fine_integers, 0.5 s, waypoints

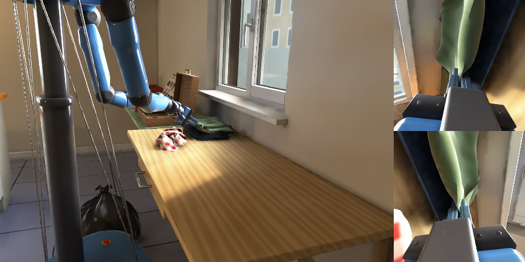R 598 66 876, 81 -19 -56, 55 -13 83, 9. L 635 227 875, 80 -19 -56, -55 13 -83, 9. Base. Camera -297 -1332 1264, 52 82 -25, 85 -53 2
59847,6607,87612,17781,14152,7487,851,63523,22702,87549,-14624,18485,-9761,868,0,0,0

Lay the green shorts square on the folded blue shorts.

59299,6758,86916,17879,14226,7418,559,63032,22849,86921,-14776,18535,-9655,547,0,-10,-2
